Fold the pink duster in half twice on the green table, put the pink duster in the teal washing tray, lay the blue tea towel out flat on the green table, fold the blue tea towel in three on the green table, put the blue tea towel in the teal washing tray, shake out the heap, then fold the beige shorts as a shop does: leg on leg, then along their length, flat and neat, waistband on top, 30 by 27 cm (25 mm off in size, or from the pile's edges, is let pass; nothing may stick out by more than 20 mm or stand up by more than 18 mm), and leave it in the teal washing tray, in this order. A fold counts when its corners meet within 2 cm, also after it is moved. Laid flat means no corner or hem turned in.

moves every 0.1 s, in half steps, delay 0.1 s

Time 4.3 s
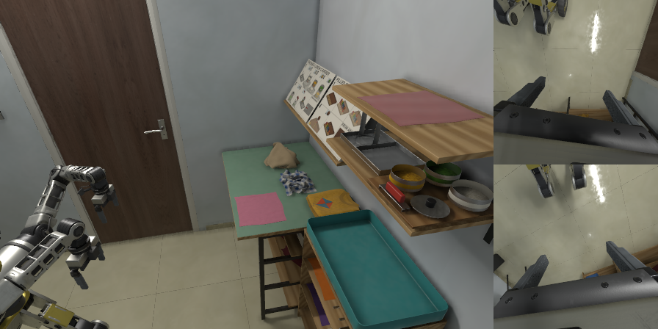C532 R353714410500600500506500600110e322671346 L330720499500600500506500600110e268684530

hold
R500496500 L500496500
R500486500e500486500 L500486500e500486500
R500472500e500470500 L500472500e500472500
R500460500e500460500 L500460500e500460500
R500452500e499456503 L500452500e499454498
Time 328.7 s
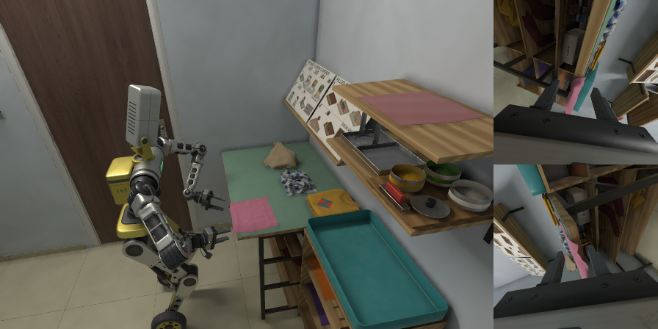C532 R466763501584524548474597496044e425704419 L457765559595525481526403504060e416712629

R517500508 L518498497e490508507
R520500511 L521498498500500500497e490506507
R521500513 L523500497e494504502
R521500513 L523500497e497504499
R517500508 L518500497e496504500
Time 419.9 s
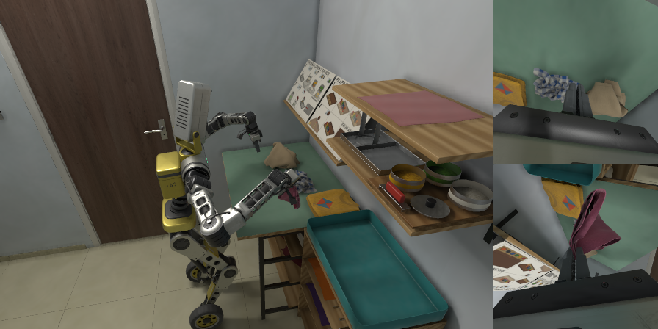C532 R544687499536563569426564480005e470673418 L508707611520598506474500597003e452677659

B519501565
R500500500 B517501559
B514501549
B510500535
R498498496 B505500518
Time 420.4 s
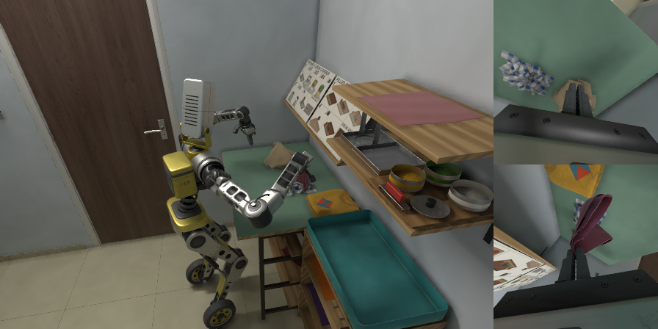C532 R558687533519563575432564464005e505673437 L497707634519598510453500588003e432677668

hold
R498498496 L501498497
hold
hold
hold
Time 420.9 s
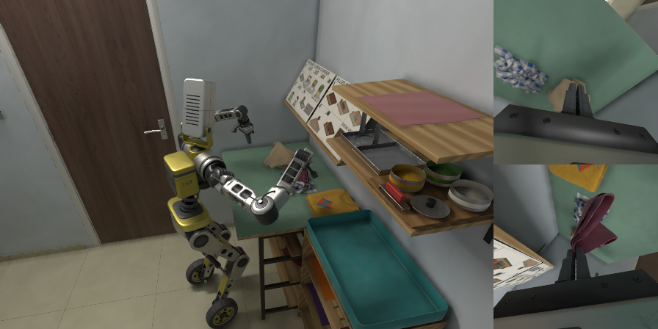C532 R559687537517563576433564462005e509673440 L496707636518598510450500587003e429677668

hold
hold
hold
hold
hold
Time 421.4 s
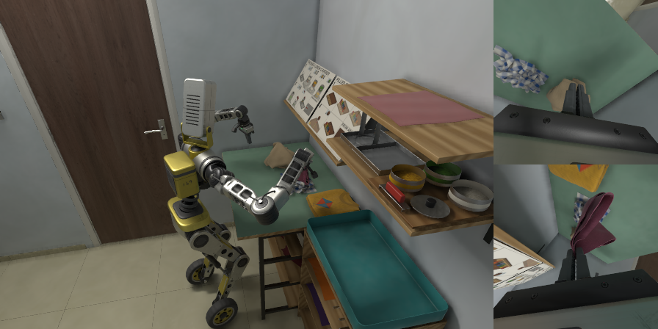C532 R560687538517563576433564462005e509673440 L496707636518598511450500587003e429677668

hold
hold
hold
hold
hold
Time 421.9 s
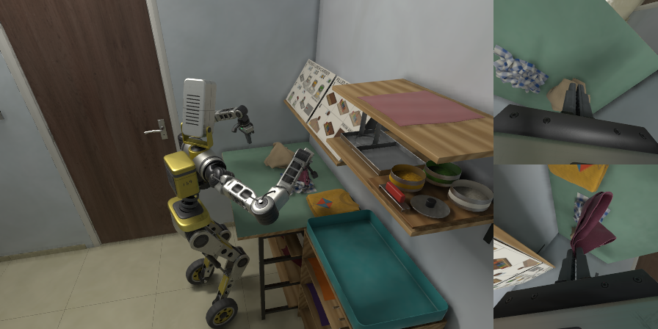C532 R560687538517563576433564462005e509673440 L496707636518598511450500587003e429677668

hold
R505502487500506500500
R511506471500512500500
R517508458500518500500
R522508449500522500500
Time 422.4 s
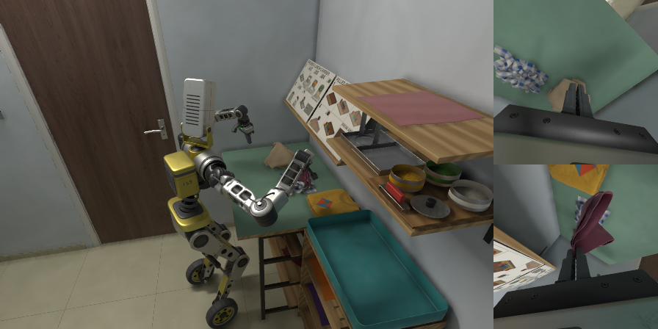C532 R561688535520563575432564465005e507675439 L496707636518598511450500587003e429677668

R528510444500524500500
R531514441500526500500
R533516440499528498500
R533516440497530499500
R535516439498530501500e482530495
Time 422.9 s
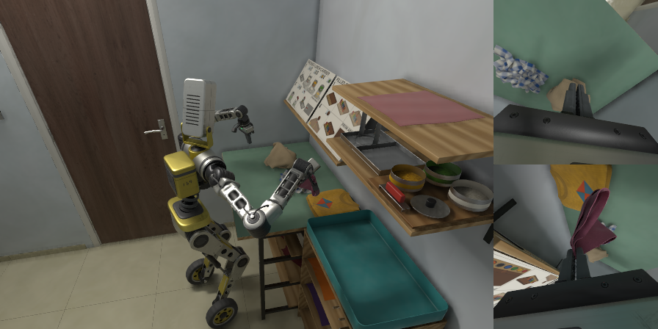C532 R568691519537562569426565482005e500685435 L496707636518598511450500587003e429677668

R537518440500528500500
R538520442500528500500
R537522445500528500500
R540520446500528500500
R544520446500530500500
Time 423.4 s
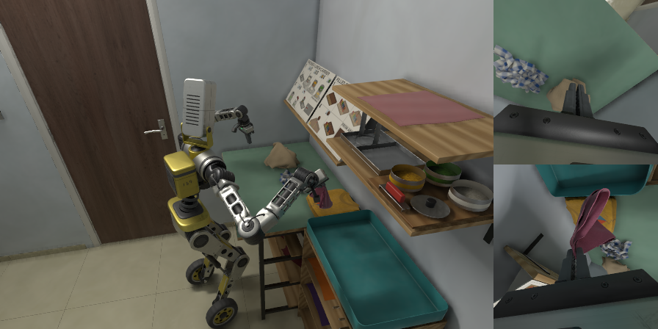C532 R578696503554563556423564502005e495691433 L496707636518598511450500587003e429677668

R546520450500530500500e501506502
R547520451500530500500
R552518454499528498500
R554516459500526500500
R558512464500524500500
